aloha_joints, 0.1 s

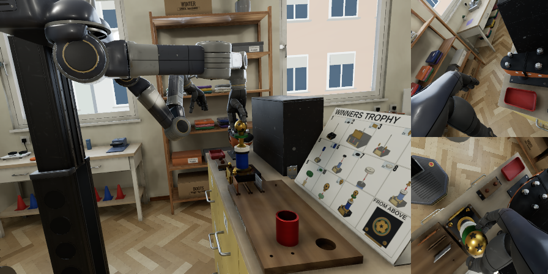R joints -14 88 -83 47 84 -94 -44, 503 79 221, 15 -58 -80, -20 77 -60, 54, tips 15 12 124, 24 82 126, 7 81 125, -10 40 66, -21 39 60. L joints 8 40 34 123 -24 -116 -17, 375 430 260, 0 0 -100, -72 -69 0, 96, tips 15 12 123, 21 -106 124, 4 -106 125, -13 -107 122, -28 -104 102. Torso joints 710. Base. Camera 287 -770 361, 9 98 -20, 99 -11 -7
[0.139, 0.689, 0.587, 2.146, -0.418, -2.020, -0.295, 1.00, 0.015, 0.012, 0.123, 0.021, -0.106, 0.124, 0.004, -0.106, 0.125, -0.013, -0.107, 0.122, -0.028, -0.104, 0.102, -0.243, 1.539, -1.445, 0.821, 1.460, -1.638, -0.759, 0.56, 0.015, 0.012, 0.124, 0.024, 0.082, 0.126, 0.007, 0.081, 0.125, -0.010, 0.040, 0.066, -0.021, 0.039, 0.060, 0.710, 0.000, 0.000, 0.000]

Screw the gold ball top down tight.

[0.137, 0.685, 0.588, 2.146, -0.416, -2.016, -0.292, 1.00, 0.015, 0.012, 0.123, 0.021, -0.106, 0.124, 0.004, -0.106, 0.125, -0.013, -0.107, 0.122, -0.028, -0.104, 0.102, -0.207, 1.536, -1.456, 0.926, 1.473, -1.640, -1.161, 0.57, 0.015, 0.012, 0.124, 0.024, 0.082, 0.126, 0.007, 0.081, 0.125, -0.010, 0.041, 0.065, -0.021, 0.039, 0.060, 0.711, 0.000, 0.000, 0.000]
